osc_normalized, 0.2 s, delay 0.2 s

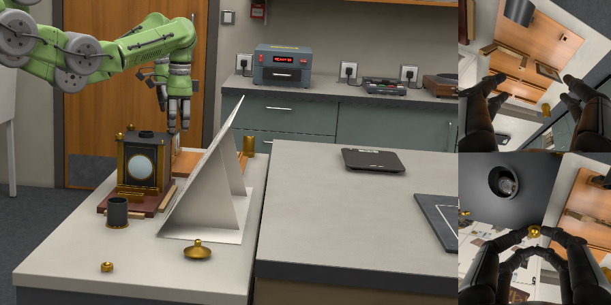R 495 244 166, 0 0 -100, -26 97 0, 16, tips 18 -16 146, 18 16 146, -18 5 142, -18 -5 142. L 439 468 172, 18 8 -98, -38 92 0, 93, tips 18 54 147, 18 -54 146, -18 -54 147, -18 54 147. Base. Camera 768 -1437 543, -7 97 -25, 99 9 6

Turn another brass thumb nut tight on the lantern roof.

[0.005, -0.001, -0.001, 0.000, 0.000, 0.000, 0.98, 0.000, 0.000, 0.000, 0.000, 0.000, 0.000, 0.000, 0.000, 0.000, 0.000, 0.000, 0.000, 0.000, 0.000, 0.000, 0.000, 0.000, 0.000, -0.48, 0.000, 0.000, 0.000, 0.000, 0.000, 0.000, 0.000, 0.000, 0.000, 0.000, 0.000, 0.000, 0.000, 0.000, 0.000]
